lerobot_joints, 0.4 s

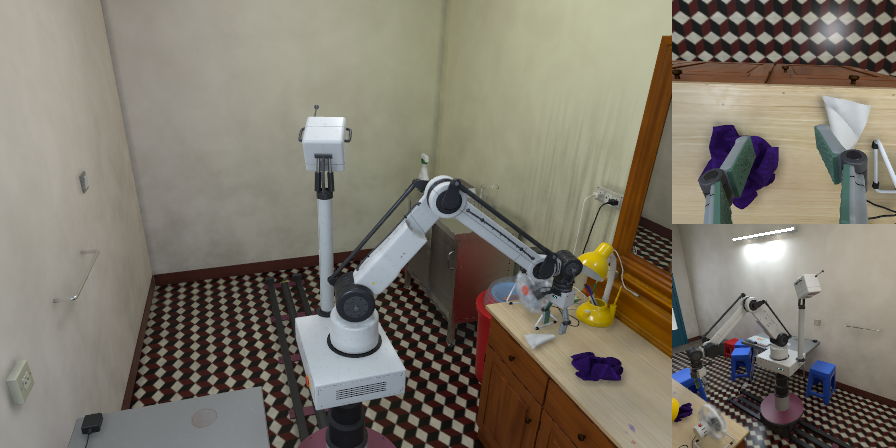R joints 11 39 127 0 90 -22, 724 -139 915, 0 1 -100, -19 98 1, 60. Torso joints 290. Base. Camera -349 -1322 1923, 22 89 -40, 97 -24 -1
{"j1.pos": 11.5, "j2.pos": 38.8, "j3.pos": 127.3, "j4.pos": 0.3, "j5.pos": 90.3, "j6.pos": -22.4, "grip.pos": 47, "t1.pos": 290.2, "forward.pos": 0.0, "left.pos": 0.0, "turn_left.pos": 0.0}

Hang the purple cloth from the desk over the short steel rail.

{"j1.pos": 16.6, "j2.pos": 49.6, "j3.pos": 125.6, "j4.pos": 0.1, "j5.pos": 89.8, "j6.pos": -29.3, "grip.pos": 47, "t1.pos": 290.2, "forward.pos": 0.0, "left.pos": 0.0, "turn_left.pos": 0.0}
